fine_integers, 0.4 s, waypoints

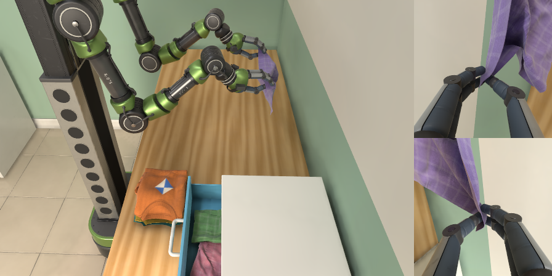R 652 -113 1143, 96 20 -20, 21 -1 98, 0, tips 0 -3 146, 12 4 148, -12 4 147. L 652 133 1140, 96 -20 -21, -21 -1 -98, 0, tips 0 7 147, 12 -4 148, -12 -4 148. Base. Camera 470 -1089 1765, -3 74 -67, 100 3 -1
65159,-11310,114259,12849,14996,12798,0,0,-290,14557,1151,396,14794,-1151,399,14686,65192,13288,114022,-12903,15006,-12756,0,0,680,14681,1151,-422,14786,-1152,-432,14795,0,0,0

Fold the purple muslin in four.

65129,-11279,114239,12841,15001,12791,57,0,2161,13024,1151,-1805,13566,-1152,-1484,13711,65165,13794,114049,-12900,15011,-12756,0,0,-22,14382,1151,80,14584,-1152,175,14596,0,14,-1
